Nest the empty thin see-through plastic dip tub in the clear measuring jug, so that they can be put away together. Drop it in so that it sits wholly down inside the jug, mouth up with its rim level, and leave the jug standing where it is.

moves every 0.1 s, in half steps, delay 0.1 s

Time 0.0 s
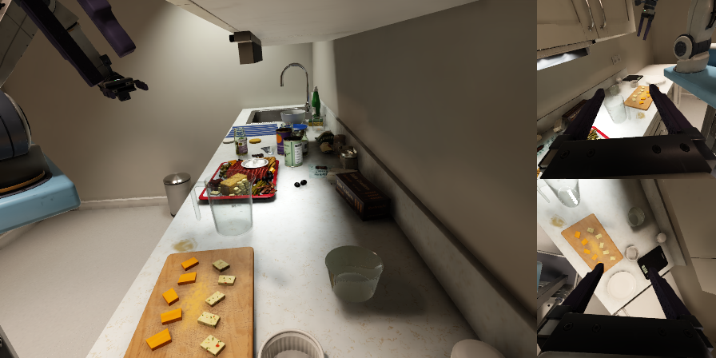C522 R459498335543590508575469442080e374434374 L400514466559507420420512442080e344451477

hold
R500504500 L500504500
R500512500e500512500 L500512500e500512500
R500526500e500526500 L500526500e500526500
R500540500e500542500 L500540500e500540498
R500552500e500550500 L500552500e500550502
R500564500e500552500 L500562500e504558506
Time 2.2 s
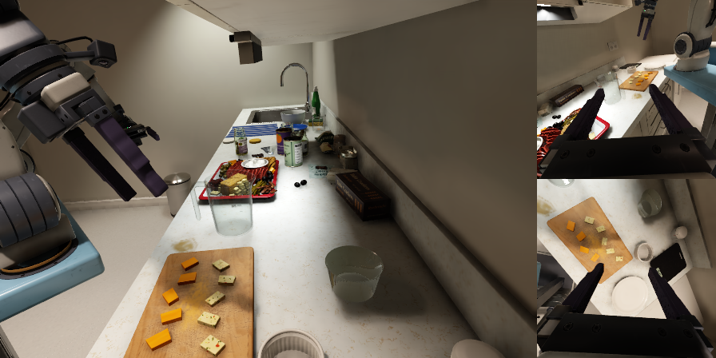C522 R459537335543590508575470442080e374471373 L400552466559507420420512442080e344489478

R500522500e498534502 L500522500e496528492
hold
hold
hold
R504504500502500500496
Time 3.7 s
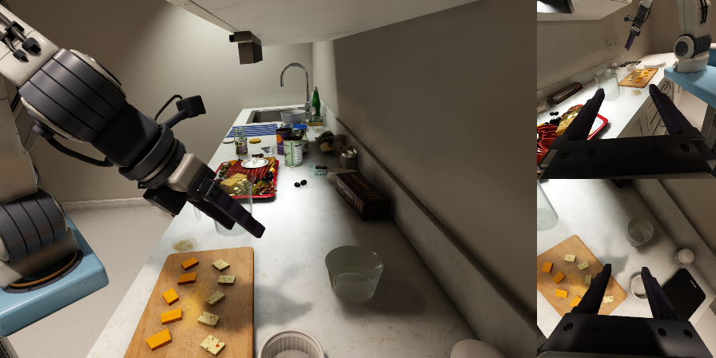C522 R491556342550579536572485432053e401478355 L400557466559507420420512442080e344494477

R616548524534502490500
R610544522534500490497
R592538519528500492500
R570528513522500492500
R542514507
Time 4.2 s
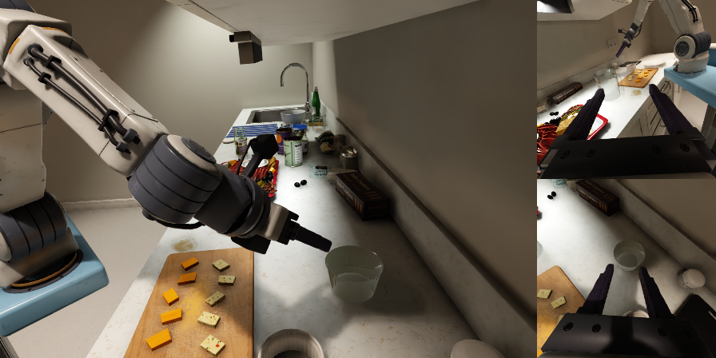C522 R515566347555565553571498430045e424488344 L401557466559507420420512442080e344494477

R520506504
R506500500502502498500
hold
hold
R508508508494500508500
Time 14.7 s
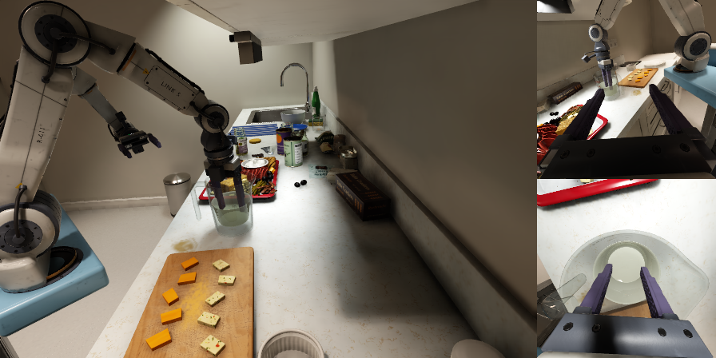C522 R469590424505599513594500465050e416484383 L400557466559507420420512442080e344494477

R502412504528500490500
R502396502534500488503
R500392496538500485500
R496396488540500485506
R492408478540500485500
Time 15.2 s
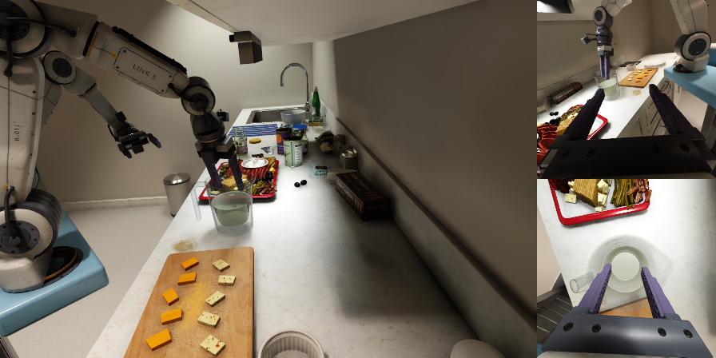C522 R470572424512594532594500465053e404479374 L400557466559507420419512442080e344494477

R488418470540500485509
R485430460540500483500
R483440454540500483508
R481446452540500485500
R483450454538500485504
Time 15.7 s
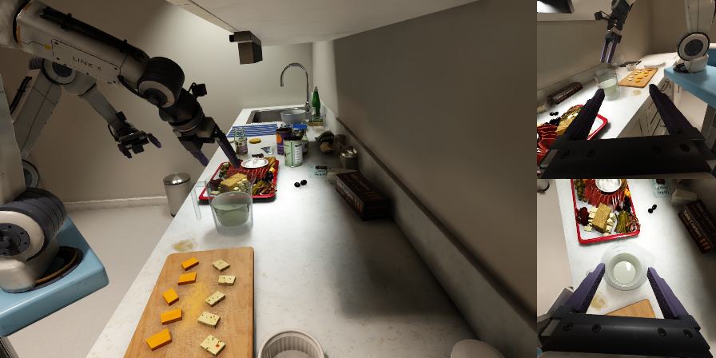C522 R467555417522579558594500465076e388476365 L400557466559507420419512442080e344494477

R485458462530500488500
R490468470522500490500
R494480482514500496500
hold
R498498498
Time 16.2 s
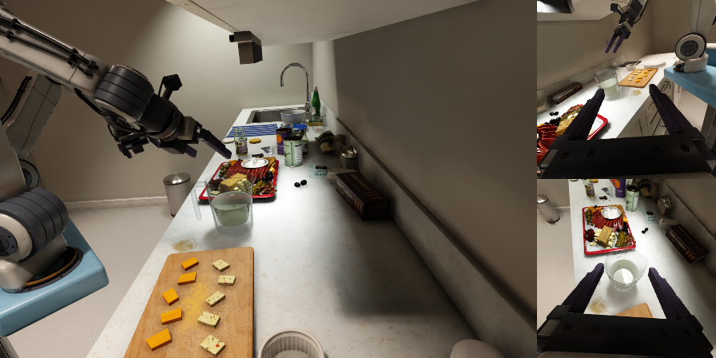C522 R464547409528562573594500465080e380476365 L400557466559507420420512442080e344494477

hold
hold
hold
hold
hold
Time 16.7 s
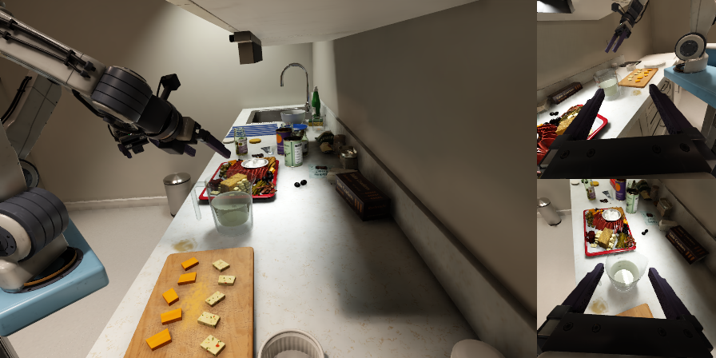C522 R464546409527562574594501465080e380476365 L400557466559507420420512442080e344494477

hold
hold
hold
hold
hold
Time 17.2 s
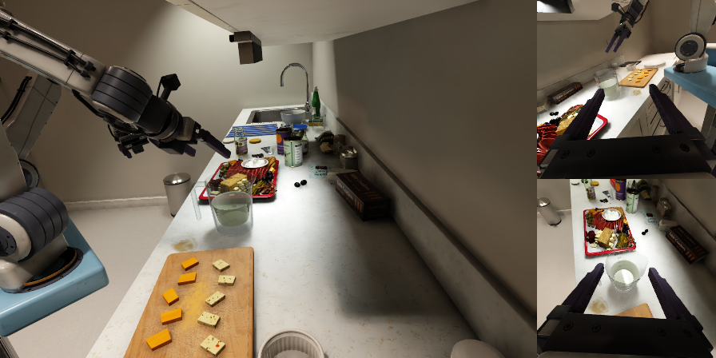C522 R464546409527562574594501465080e380476365 L400557466559507420420512442080e344494477

done
